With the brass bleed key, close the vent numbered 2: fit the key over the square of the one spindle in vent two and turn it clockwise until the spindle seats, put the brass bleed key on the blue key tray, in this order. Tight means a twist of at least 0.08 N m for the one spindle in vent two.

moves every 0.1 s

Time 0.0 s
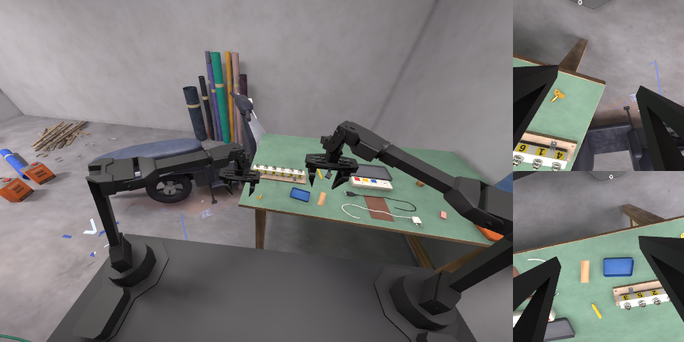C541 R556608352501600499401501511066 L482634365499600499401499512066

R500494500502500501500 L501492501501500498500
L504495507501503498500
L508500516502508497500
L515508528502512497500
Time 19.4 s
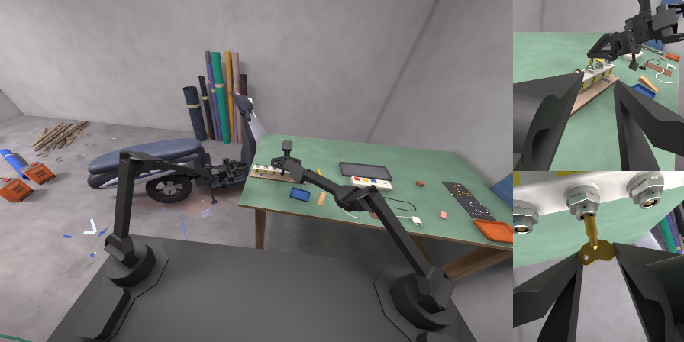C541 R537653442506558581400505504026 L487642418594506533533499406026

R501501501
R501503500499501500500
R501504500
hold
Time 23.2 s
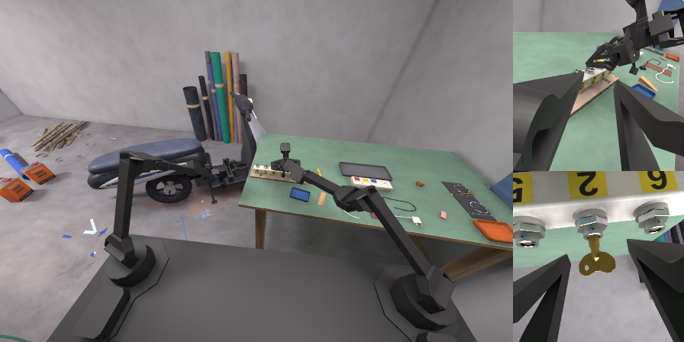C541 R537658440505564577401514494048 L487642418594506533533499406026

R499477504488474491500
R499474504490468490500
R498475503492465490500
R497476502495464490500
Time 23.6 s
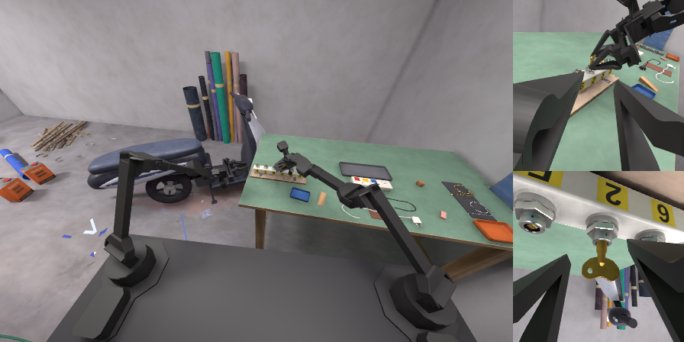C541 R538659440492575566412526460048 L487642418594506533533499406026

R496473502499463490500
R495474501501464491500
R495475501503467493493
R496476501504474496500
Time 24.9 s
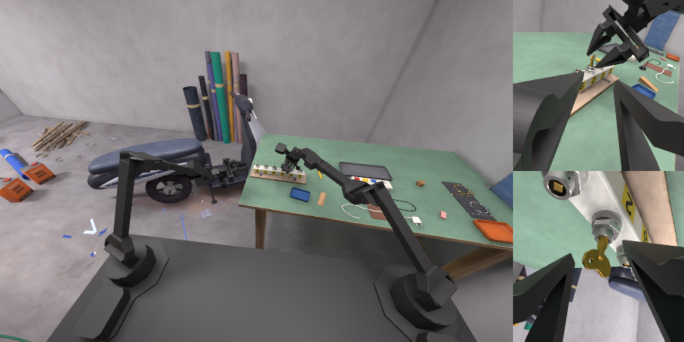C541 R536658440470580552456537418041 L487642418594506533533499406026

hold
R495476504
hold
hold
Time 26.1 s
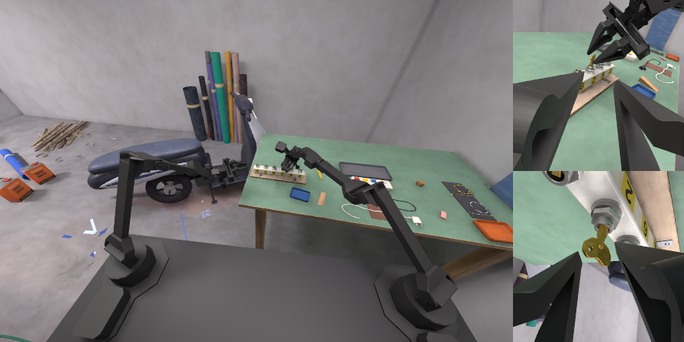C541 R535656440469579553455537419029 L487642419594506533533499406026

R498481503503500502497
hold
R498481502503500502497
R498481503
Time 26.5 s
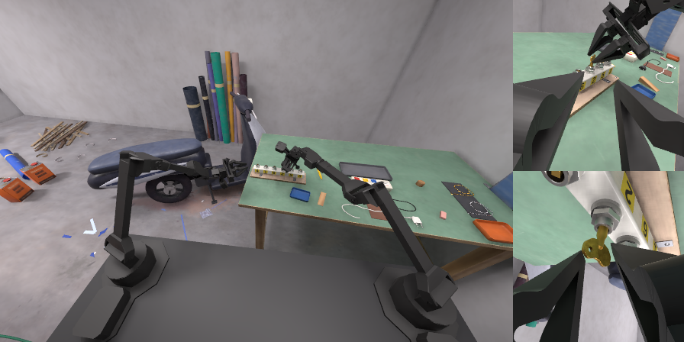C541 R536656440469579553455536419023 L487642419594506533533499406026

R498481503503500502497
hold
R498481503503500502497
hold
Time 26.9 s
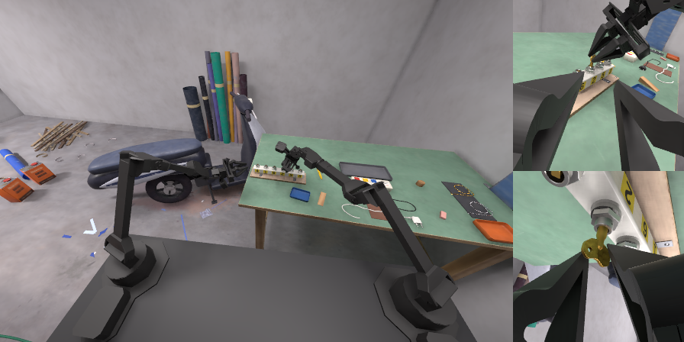C541 R536657440469579553455536418017 L487642419594506533533499406026

R498481503504500502497
hold
R498481503502502504497
R498481503496517514500
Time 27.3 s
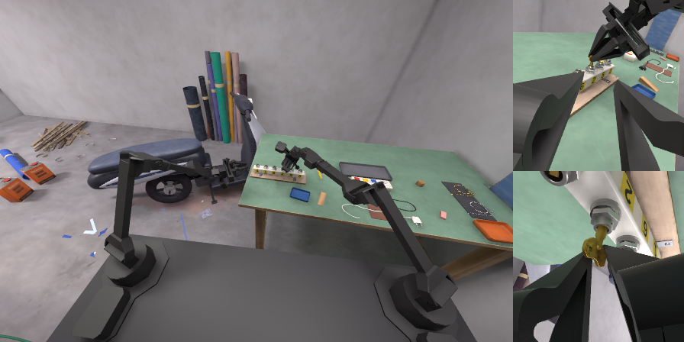C541 R535657440469579553454536419011 L487642419594506533533499406026

R499480503489534525500
R499480503484547534500
R499480503482551537500
R498481503482552538500
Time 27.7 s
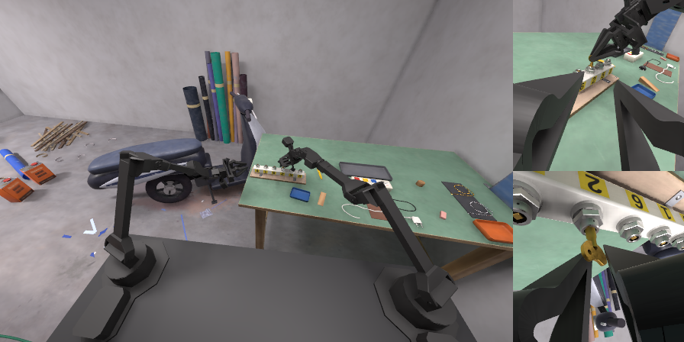C541 R536657440469579553411496454011 L487642419594506533533499406026

R497481502482552538500
R497481502482551538500
R495481501482551537500
R493481499482551538500
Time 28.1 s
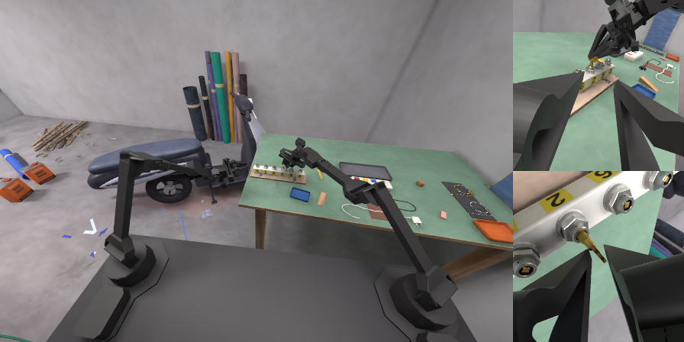C541 R537657441469579553414453519012 L487642419594506533533499406026

R491480498482551538500
R490480498482550538500
R487479497482550538500
R485479496482550539500
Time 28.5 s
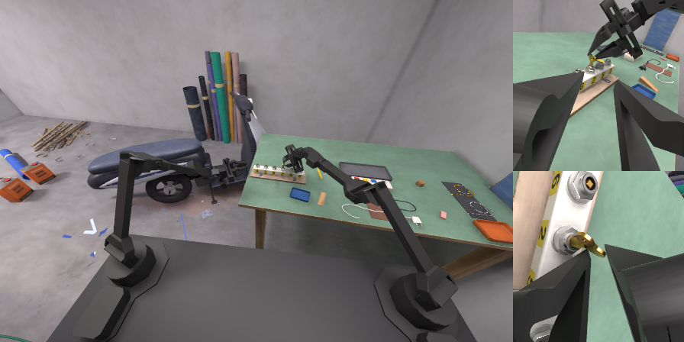C541 R539657442471580553468440573014 L487642419594506533533499406026

R483479496482551539500
R482478496483551540500
R480478495483550539500
R482479496486541533500
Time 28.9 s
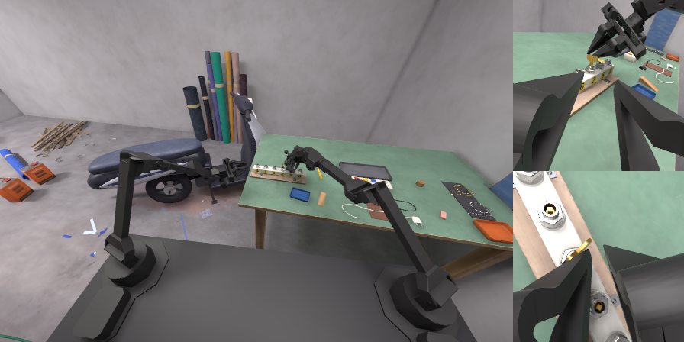C541 R540657442471580553543461582011 L487642419594506533533499406026

R482479495493525522500
hold
R499482503505496499500 L501488501
hold
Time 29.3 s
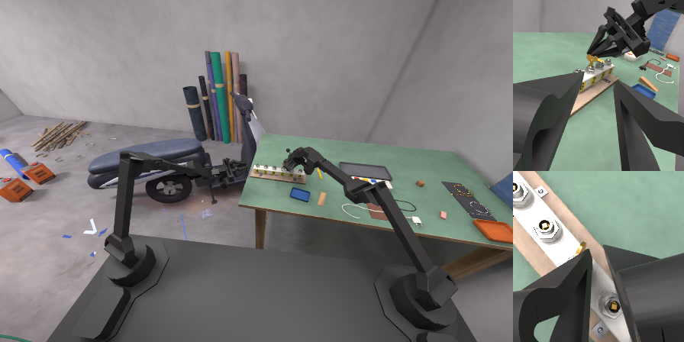C541 R540657442470579554557470576011 L487642419594506533533499406026

hold
R498481501503498500500
R498481501
R499481502
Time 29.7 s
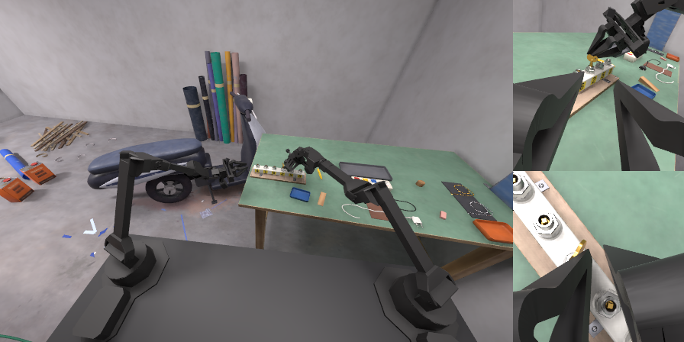C541 R540657442471580553554468578011 L487642419594506533533499406026

R501479505504500501500
R502477508507497500500
R501474512513488494500
R499471515520477487500
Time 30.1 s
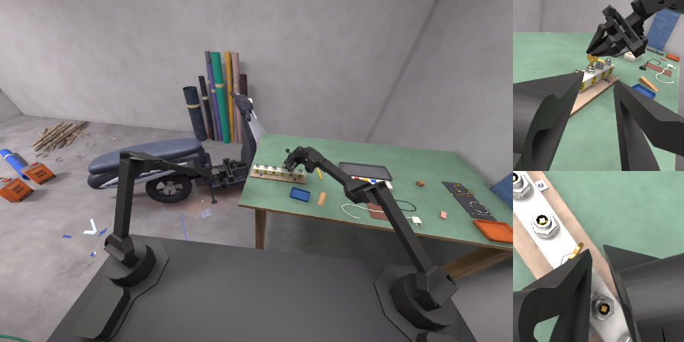C541 R540656443470578555546461580011 L487642419594506533533499406026

R496469515526465478500
R493469513528459472500
R492471509526462473500
R492473507522469477500
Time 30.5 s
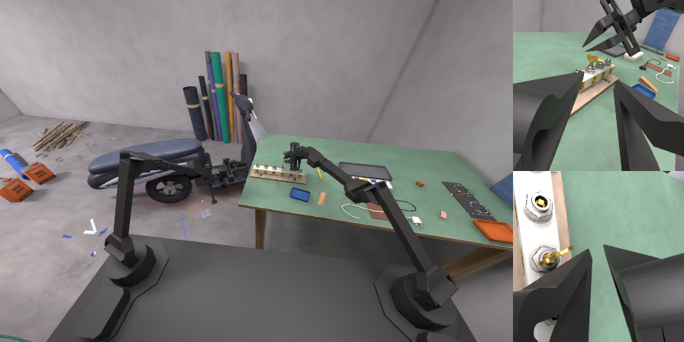C541 R539653447468573561492434575011 L487642419594506533533499406026

R492474505519473480500
R492476504518474481500
R493477503517474481500
R493477502517475481530
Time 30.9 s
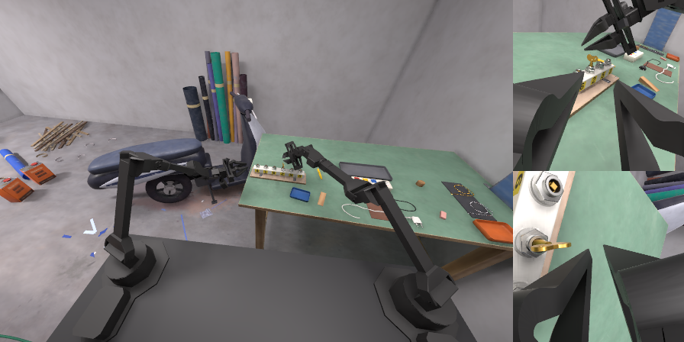C541 R538652447466571562454430555011 L487642419594506533533499406026

R493479501516475480500
R492480500517473478500
R491481497518467472500
R491484495519463469500
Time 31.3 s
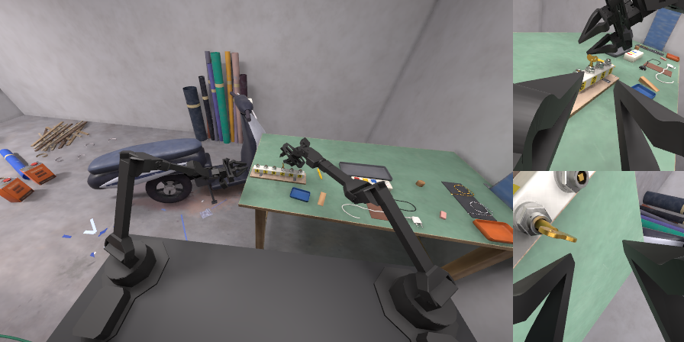C541 R536652446466571562421442522041 L487642419594506533533499406026

R492487492515465471500
R494489490510473477500
R498492489503484485500
R501493489499492492500
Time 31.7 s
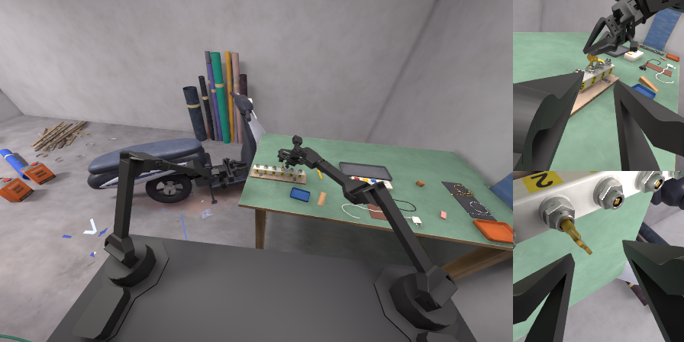C541 R535655443467575557407465492041 L487642419594506533533499406026

R503493490496497495500
R504491492497499497500
hold
R500483499
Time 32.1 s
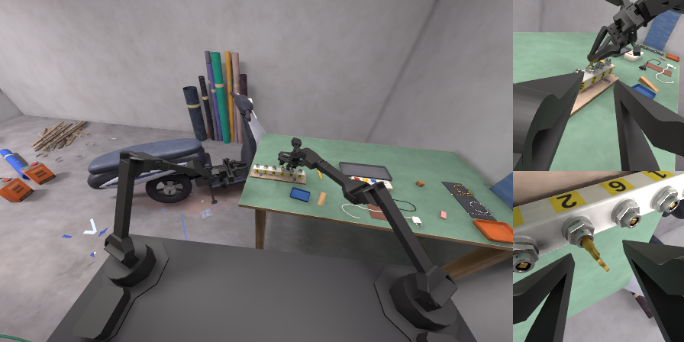C541 R536658440470580552405469493041 L487642419594506533533499406026

R499481501502500501500
hold
R498478502
R498476503504500502497
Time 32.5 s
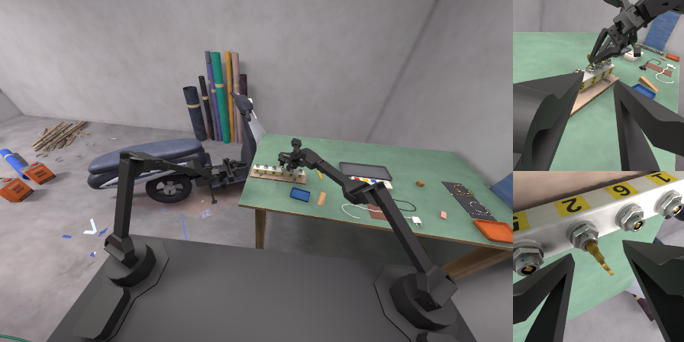C541 R537659439471581551405470493040 L487642419594506533533499406026

R498472505505500503500
R498468507505500503497
R499468507
R499470506505500503497
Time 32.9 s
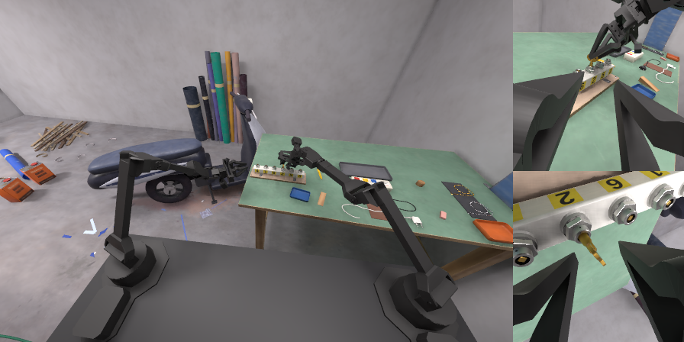C541 R536656440470580552405469493032 L487642419594506533533499406026

hold
R500478504504502502497
R500478504505509502500
R500479503505517501497
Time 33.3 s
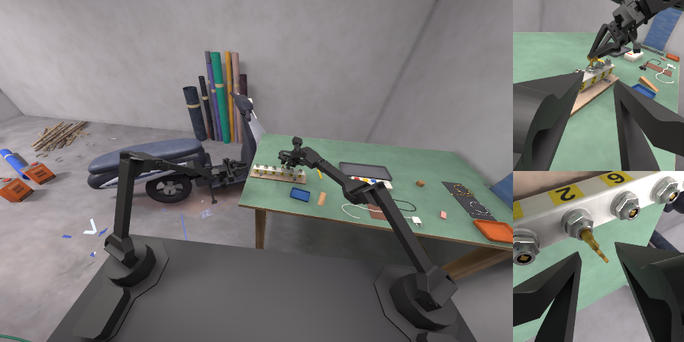C541 R538657441473580554405468499026 L487642419594506533533499406026

R498478502507524501500
R496476501510526501497
R496477501512527502500
R498477502515525502497
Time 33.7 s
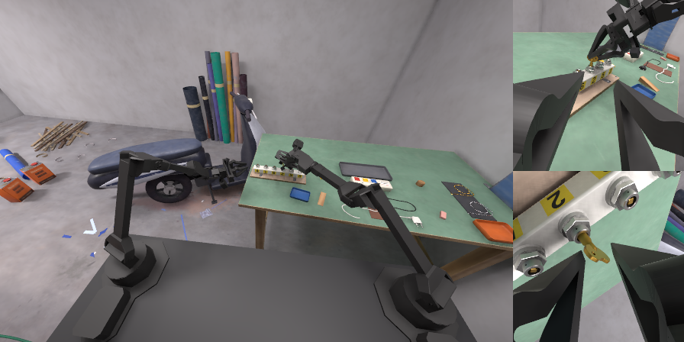C541 R537656440490576565410466527020 L487642419594506533533499406026

R501476503517523502500
R502477504518521501497
R501476504519518501500
R500478503518514500497
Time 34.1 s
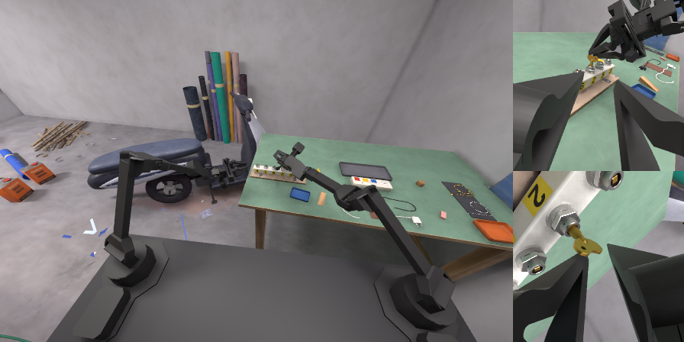C541 R538653441507563577420457542014 L487642419594506533533499406026

hold
R499489500507503499497
R499491500504500499500
hold
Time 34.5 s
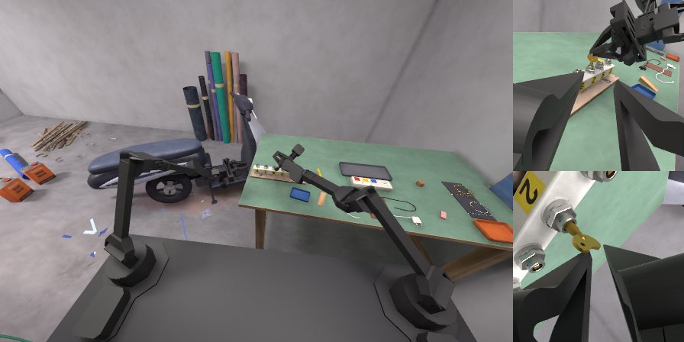C541 R538653441511558581421456543011 L487642419594506533533499406026

hold
hold
R497486501
R497486501502499500514
R498482502502493492500
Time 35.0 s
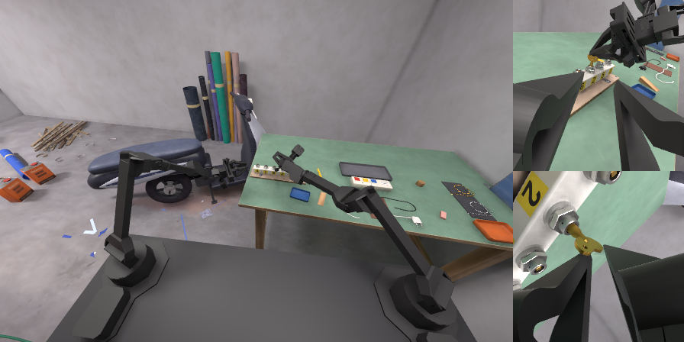C541 R538653441511558581421456543011 L487642419594506533533499406026

R498478503501485480500
R498477503502479469500
R497478503503478462500
R497480501506485467500
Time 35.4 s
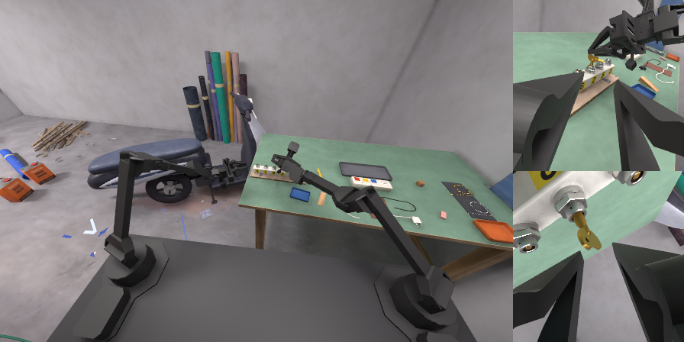C541 R539652442513555582405484525025 L487642419594506533533499406026

R496485500509493476500
R495488500510499487500 L501488502
R497489501510501493500
R499487502508501497500
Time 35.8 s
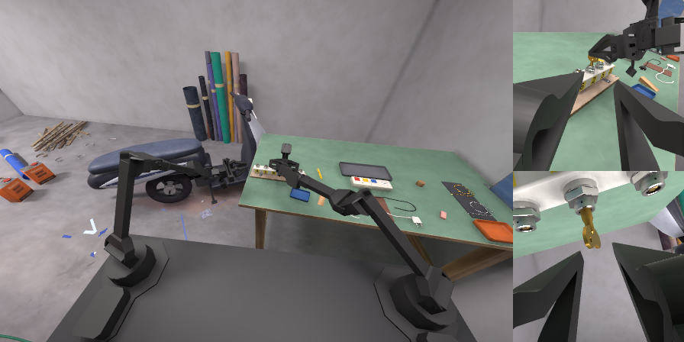C541 R538652441519546587402504520025 L487642419594506533533499406026

hold
R500489502
hold
hold
R500495500
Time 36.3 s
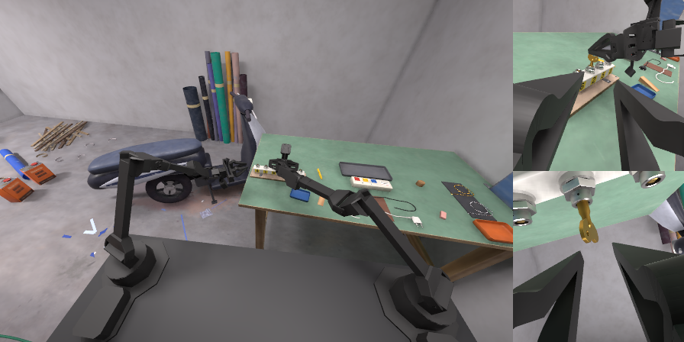C541 R538651441520543588402504520025 L487642419594506533533499406026

R500499500501500499500
R500501500500500499500
R499502500
hold
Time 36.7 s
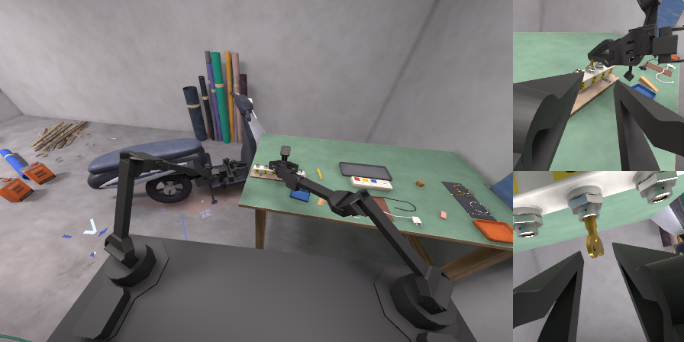C541 R538654441521543588402506520025 L487642419594506533533499406026

R499494501501500500497
hold
R498491501502500501497
hold
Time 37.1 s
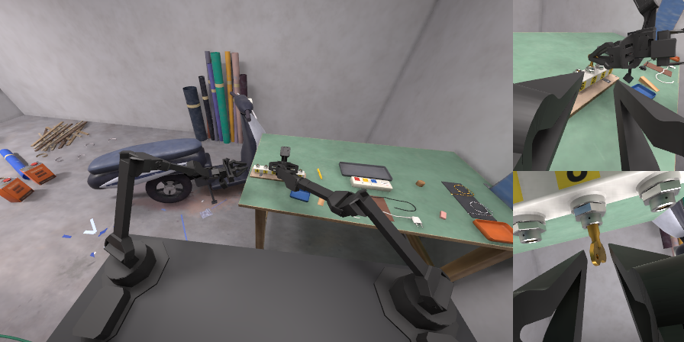C541 R538655441521544587402507520019 L487642419594506533533499406026

R498488501502500501497
hold
R498488501502500501497
hold
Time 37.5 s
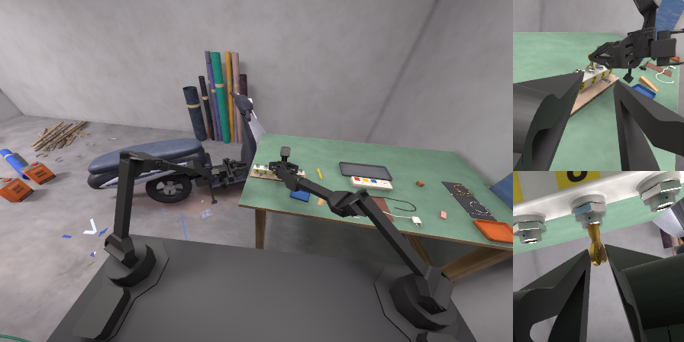C541 R539655441521544587402507520013 L487642419594506533533499406026

R498488501502500501497
hold
R498488501502500501497
hold
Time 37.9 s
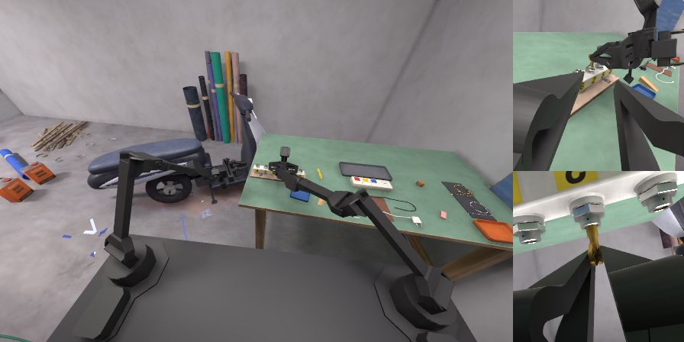C541 R538655441521544587402507520006 L487642419594506533533499406026

R499488502502500501497
hold
hold
hold
R499490502502500501520
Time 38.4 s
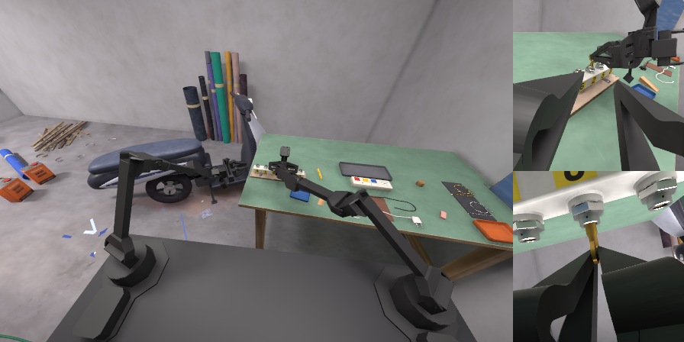C541 R538654441521543588402506520002 L487642419594506533533499406026

hold
hold
hold
R500487502500500502528
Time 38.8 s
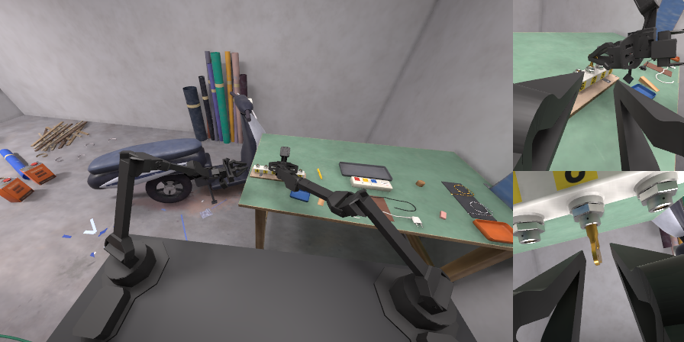C541 R538655441521543588402507520022 L487642419594506533534499406026

R500484503497499503500
R500482503493497504500
R500480504487494506500
R500479505482489507500
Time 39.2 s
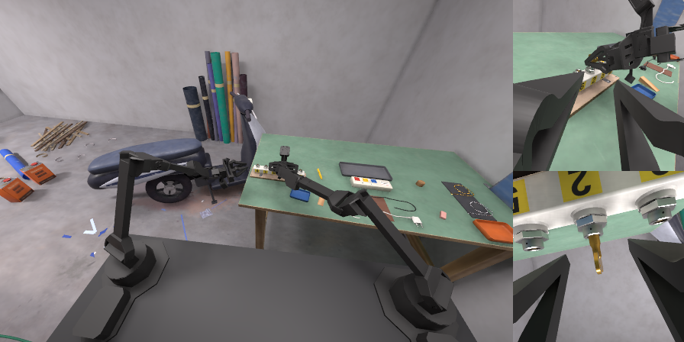C541 R538657440519550584402509517050 L487642419594506533534499406026

R498475505480483507500
R497472505480478507500
R496468504484473507500
R494466503488470506500
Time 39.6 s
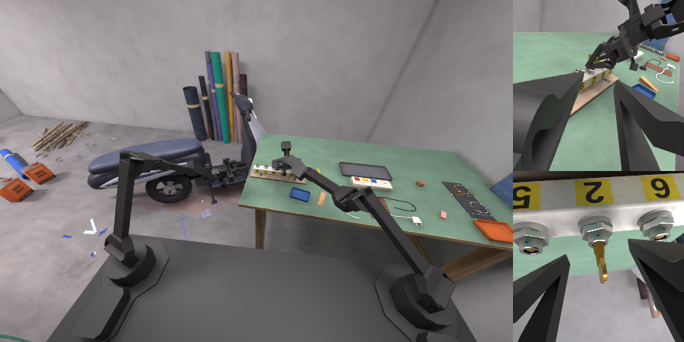C541 R538660441503572569401510494050 L487642419594506533534499406026

R493467502492467505500
R492463502496466505500
R492464501500465506500
R493465501503465507500
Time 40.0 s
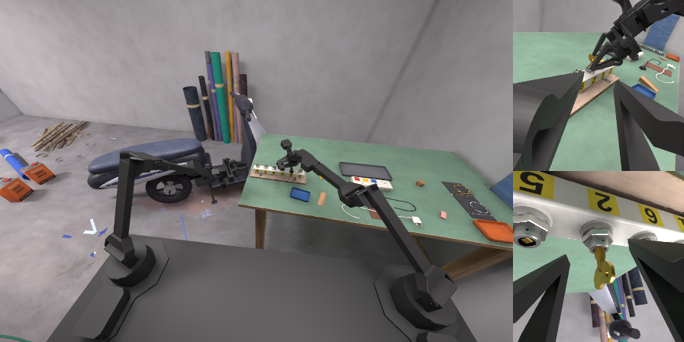C541 R537661440480582554411507456050 L487642419594506533534499406026

R495465502506465509500
R495465502508466511500
R496465503511467515500
R496466502512470518500
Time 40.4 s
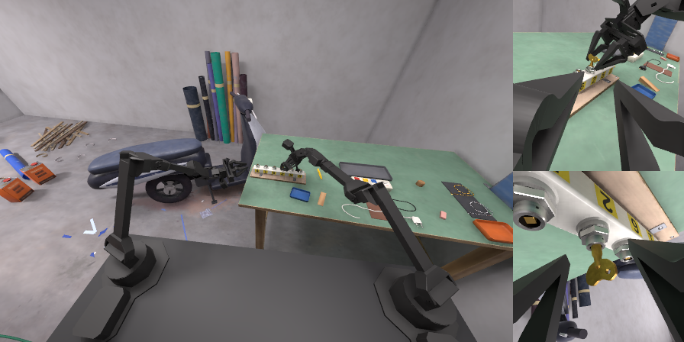C541 R536660439452578540441504420050 L487642419594506533534499406026

R497468502513474521500
R497469502512480521500
R498471502510487519500
R497475502507492516500
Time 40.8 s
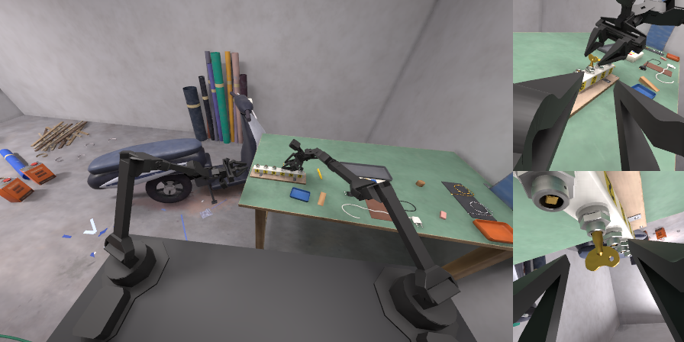C541 R536657439428562532463505407050 L487642419594506533534499406026

R497479501
hold
hold
hold
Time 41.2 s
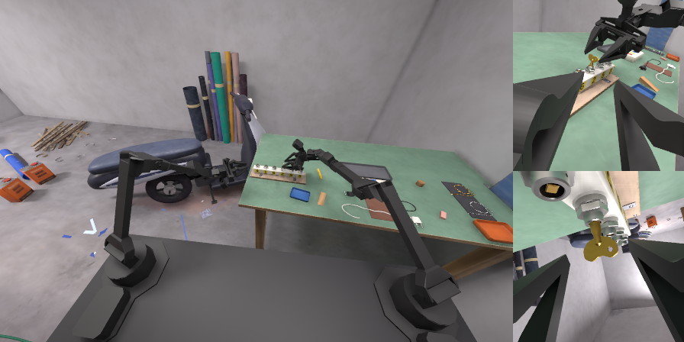C541 R535655439423556530466504406050 L487642419594506533534499406026

R496487499501501502500
R493488498500501502500
hold
R493482499501500502472
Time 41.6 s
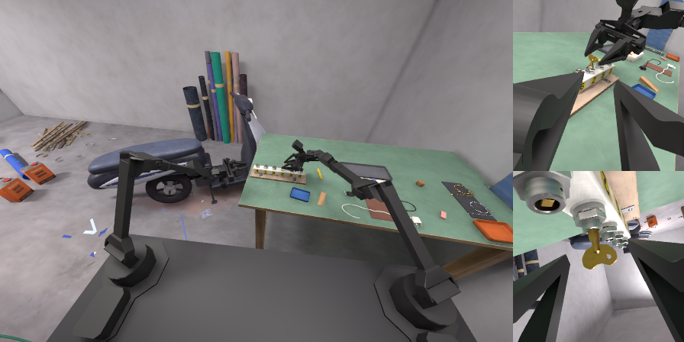C541 R535656439423556530465502406050 L487642419594506533534499406026

hold
hold
hold
R497483501
R497486500502500498493
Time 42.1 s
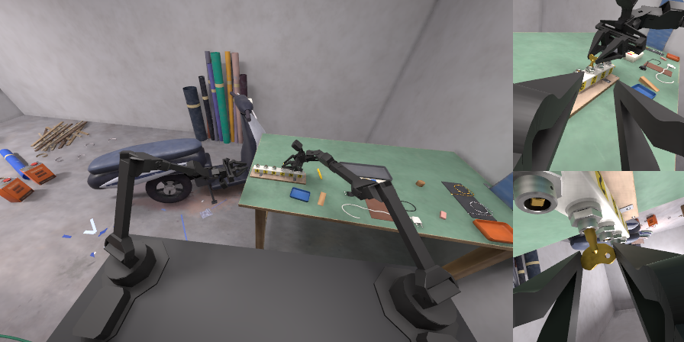C541 R534656438423556530465501406026 L487642419594506533534499406026

R498490500501501495504
R499492499500503491500
R500493499498506487500
R501494500497510484500
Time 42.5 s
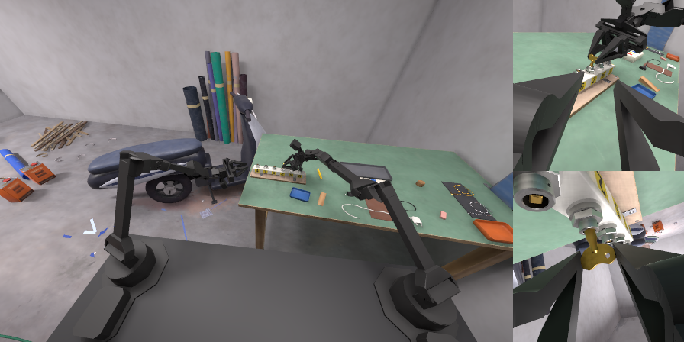C541 R535657438427561531462501407026 L487642419594506533534499406026

R501494500496514483500
R501494501496517484500
R502493501497519485500
R502493501497521488500
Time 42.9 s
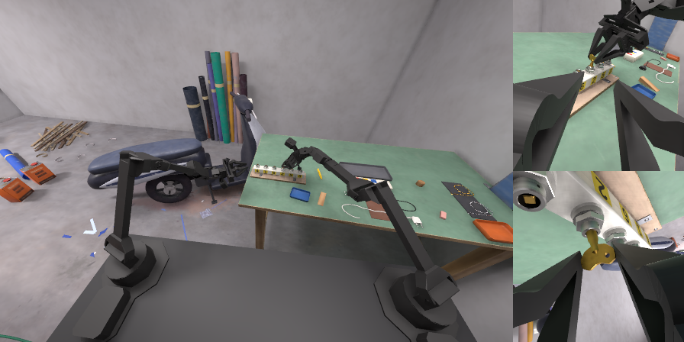C541 R535657439446575538444502417026 L487642419594506533534499406026

R502492501498522490500
R502492501499523492500
R502492501500523494500
R502492501501524496500
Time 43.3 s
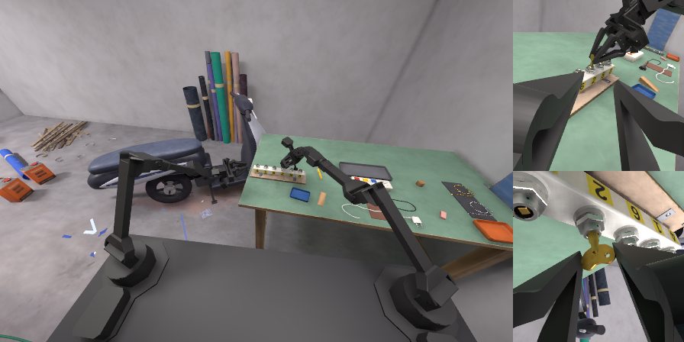C541 R536657440465581547424504436026 L487642419594506533534499406026

R502492501502524497500
R502493501503524498500
R502494501504524499500
R502494501506523500500
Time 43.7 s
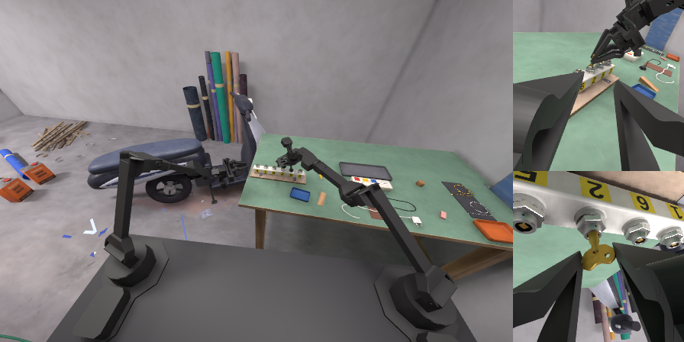C541 R537657440481581556408505460026 L487642419594506533534499406026

R502493501508523500500
R502493501510523500500
R502493501511522500500
R502493501513521500500
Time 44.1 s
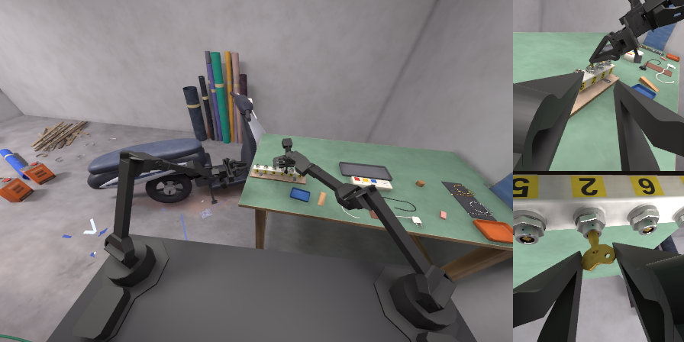C541 R537657440494576565401506485026 L487642419594506533534499406026

R502492502515519499500
R501492502518517499500
R501492501520515498500
R501491502521512497500
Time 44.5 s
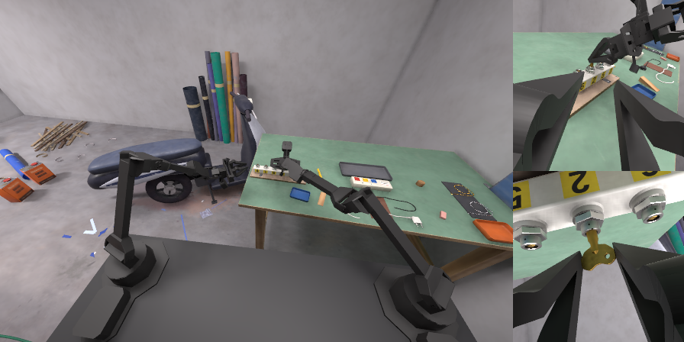C541 R538656440511563577401504511026 L487642419594506533534499406026

R501490502519508496500
R500488503516505496500
R500486503513502497500
R500486503509501498500
